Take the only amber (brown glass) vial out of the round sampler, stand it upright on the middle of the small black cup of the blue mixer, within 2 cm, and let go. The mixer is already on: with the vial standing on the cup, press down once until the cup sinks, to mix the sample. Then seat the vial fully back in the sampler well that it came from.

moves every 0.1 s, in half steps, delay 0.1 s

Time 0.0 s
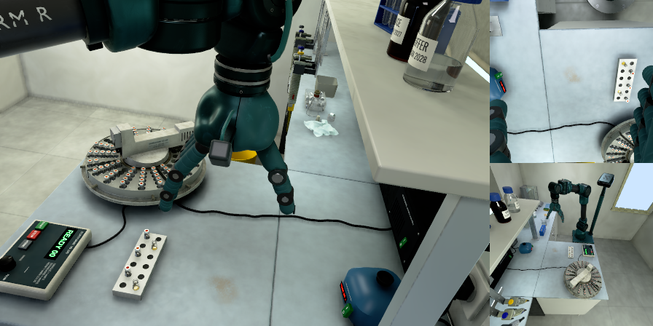C534 R509573342500600500401500513126t500424645i535574647m512574647r488574647l465574647

hold
Ri500503499l500503499
Ri500511495l500511495
Ri500517491l500517491
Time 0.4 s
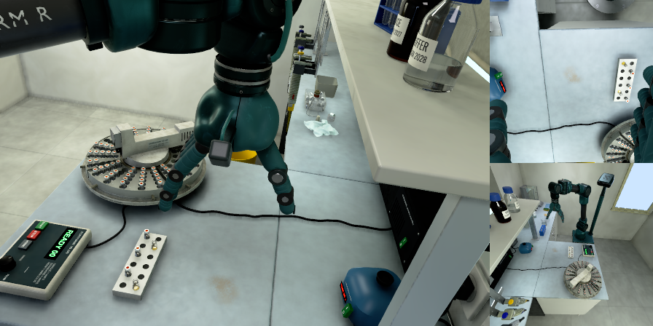C534 R509573342500600500401500513126t500424645i535575646m512574647r488574647l465575646

Ri500521487l500521487
Ri500516489l500516489
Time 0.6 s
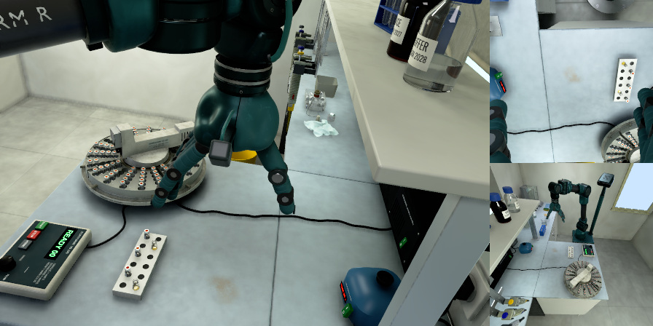C534 R509573342500600500401500513126t500424645i535586641m512574647r488574647l465586641

Ri500511492l500511492
Ri500507495l500507495
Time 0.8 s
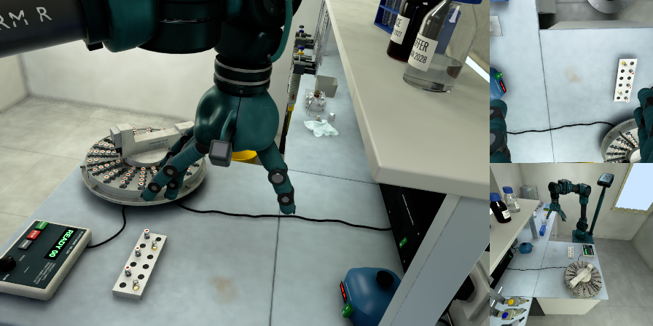C534 R509573342500600500401500513126t500424644i535597634m512574647r488574647l465597634

Ri500505496l500505496
hold
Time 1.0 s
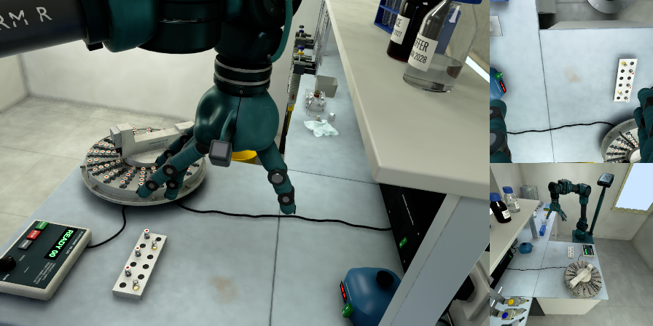C534 R509573342500600500401500513126t500424644i535602630m512574647r488574647l465602630

R502500511500502498500t500504500m500496500r500496500
R506502528503506497500t500507500m500493500r500493500
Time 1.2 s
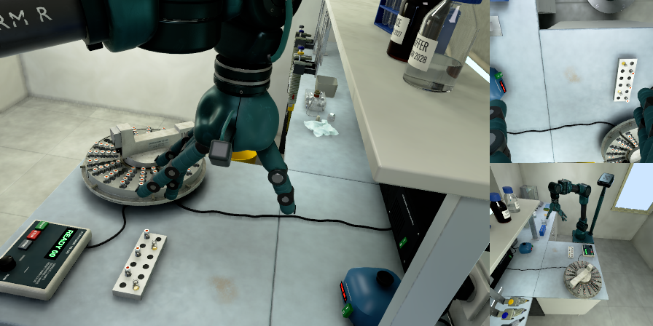C534 R509573342500600500401500513126t500424644i535601631m512573647r488573647l465601631

R510504556505510495500t500510500m500491500r500491500
R513506579506516493500t500510500m500490500r500490500
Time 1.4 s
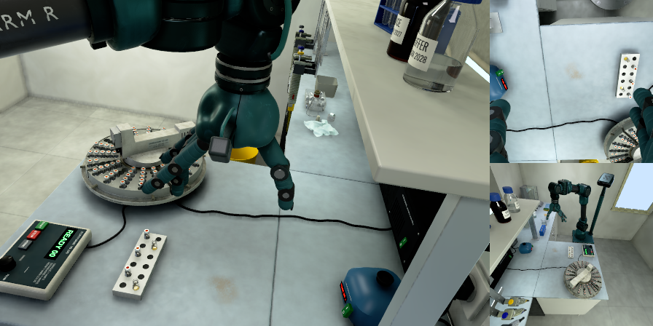C534 R510573348502600502401502516118t500430645i535600632m512566647r488566647l465600632

R512510599508520494500t500509499m500490499r500490499
R508512608510522492500t500508499m500489499r500489499
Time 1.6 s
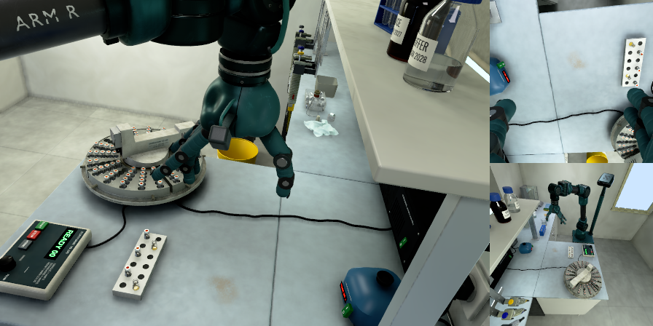C534 R511574355504600503402503521109t500435645i535600632m512562647r488562647l465600632

R503512613512522490500t500507500m500490500r500490500
R499510615512522490500t500507499m500490500r500490500
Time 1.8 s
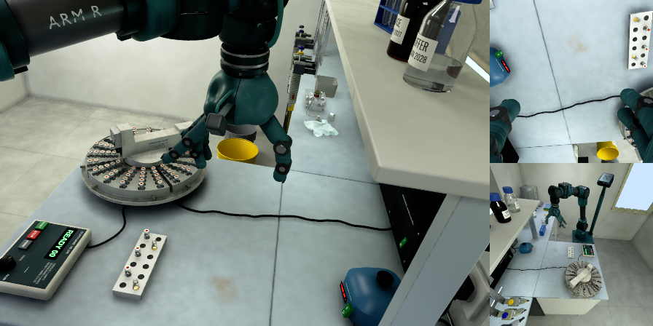C534 R512575366507600506404505529098t500439645i535600632m512555646r488555646l465600632

R492512617512522492500t500507499m500489500r500489500
R487512614512520492500t500508499m500488500r500488500
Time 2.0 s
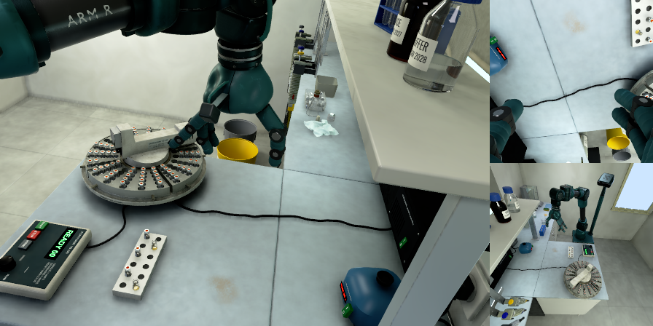C534 R512577380511599510408506538086t500443645i535600632m512547647r488547647l465600632

R480514614514520493500t500509500m500488500r500488500
R474514613514522493500t500510500m500488500r500488500
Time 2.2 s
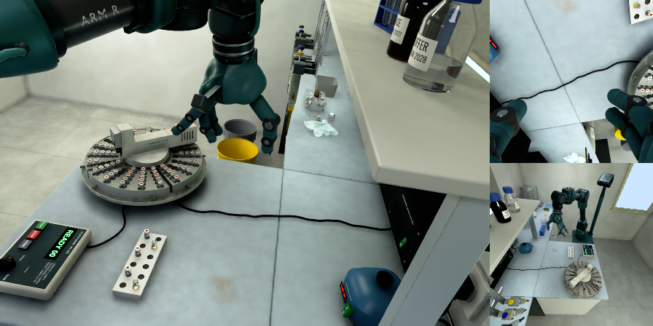C534 R510578392514598513411507545075t500447644i535600632m512540647r488540647l465600632

R469514612514522493500t500510500m500488500r500488500
R463514609513520495500t500511500m500488500r500488500
